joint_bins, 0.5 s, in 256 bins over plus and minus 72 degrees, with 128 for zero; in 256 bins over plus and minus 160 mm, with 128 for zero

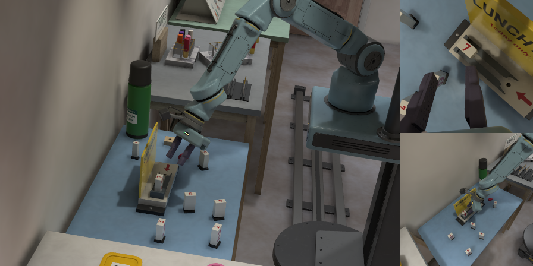R joints -37 55 11 89 -76 2 -119, 547 489 144, 36 48 -80, 80 -60 1, 35. Torso joints 527. Camera 281 2031 1053, 11 -88 -47, -98 -18 9

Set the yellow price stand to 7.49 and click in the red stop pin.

120 126 106 135 152 81 114 124 128
